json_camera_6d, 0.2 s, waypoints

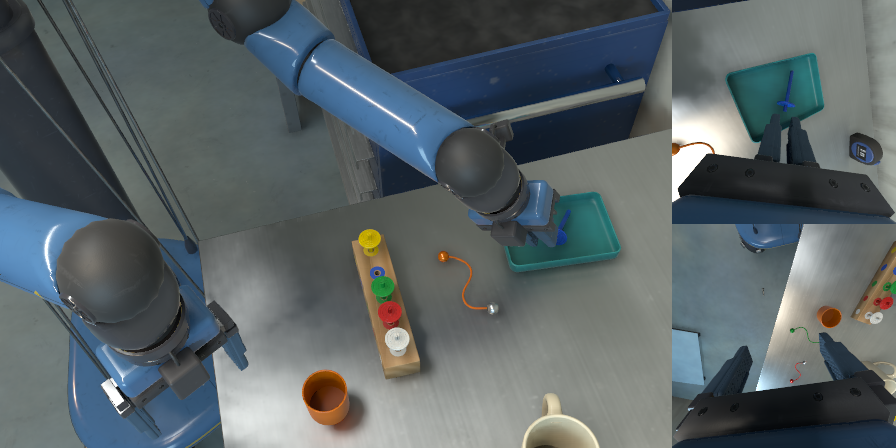R -141 160 711, 10 57 82, 76 -57 30, 94. L 271 13 960, 56 36 74, 79 1 -61, 14. Base. Camera 1728, -10 -57 -82
{"right": {"position": [-0.141, 0.160, 0.711], "rotation": [-0.640, -0.592, 0.490, 0.762, -0.573, 0.303], "gripper": 0.094}, "left": {"position": [0.271, 0.013, 0.960], "rotation": [0.226, -0.933, 0.280, 0.794, 0.010, -0.608], "gripper": 0.014}, "base": [0.000, 0.000, 0.000]}

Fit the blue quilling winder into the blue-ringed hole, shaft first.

{"right": {"position": [-0.141, 0.160, 0.711], "rotation": [-0.640, -0.591, 0.491, 0.762, -0.573, 0.303], "gripper": 0.094}, "left": {"position": [0.271, 0.012, 0.961], "rotation": [0.225, -0.933, 0.281, 0.794, 0.008, -0.608], "gripper": 0.014}, "base": [0.000, 0.000, 0.000]}
